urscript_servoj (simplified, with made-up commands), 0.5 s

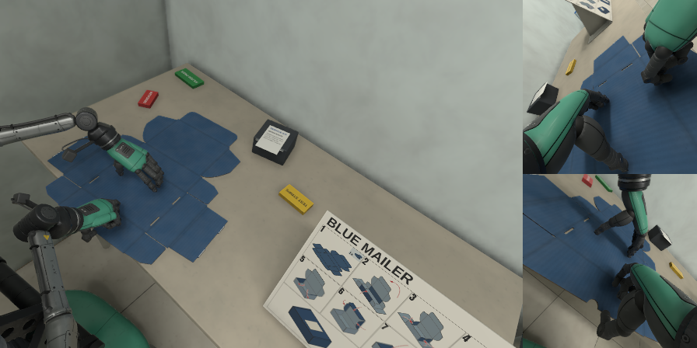R joints 6 24 -60 115 -22 -78 65, 325 -15 0, 7 -2 -100, 100 0 7, 30, tips 16 15 108, 16 76 107, 6 44 74, -10 40 66, -21 39 60. L joints 30 17 -38 80 57 -64 -55, 478 21 14, 8 -2 -100, -19 98 -3, 96, tips 12 15 121, 21 -106 124, 3 -106 124, -13 -107 122, -28 -104 102. Torso joints 319. Base. Camera 137 -512 775, 59 25 -76, 52 -84 13
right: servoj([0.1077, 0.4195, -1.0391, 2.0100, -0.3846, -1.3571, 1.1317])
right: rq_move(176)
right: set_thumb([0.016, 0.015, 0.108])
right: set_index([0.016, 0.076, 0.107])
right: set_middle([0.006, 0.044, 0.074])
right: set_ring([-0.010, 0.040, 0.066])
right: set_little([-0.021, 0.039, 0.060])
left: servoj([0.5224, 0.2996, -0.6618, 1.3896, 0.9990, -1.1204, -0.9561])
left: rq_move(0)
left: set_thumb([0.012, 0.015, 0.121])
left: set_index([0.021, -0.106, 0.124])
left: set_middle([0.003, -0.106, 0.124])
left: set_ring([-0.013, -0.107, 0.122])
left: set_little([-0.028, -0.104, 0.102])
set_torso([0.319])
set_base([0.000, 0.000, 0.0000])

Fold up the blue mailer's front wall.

right: servoj([0.1314, 0.4077, -1.0159, 2.0378, -0.3587, -1.3929, 1.0947])
right: rq_move(217)
right: set_thumb([0.016, 0.023, 0.103])
right: set_middle([0.006, 0.043, 0.073])
right: set_ring([-0.010, 0.040, 0.067])
left: servoj([0.5119, 0.2930, -0.6809, 1.3494, 0.9897, -1.1220, -0.9656])
left: rq_move(15)
left: set_thumb([0.020, 0.009, 0.123])
left: set_middle([0.009, -0.086, 0.129])
set_torso([0.318])
set_base([0.000, 0.000, -0.0001])
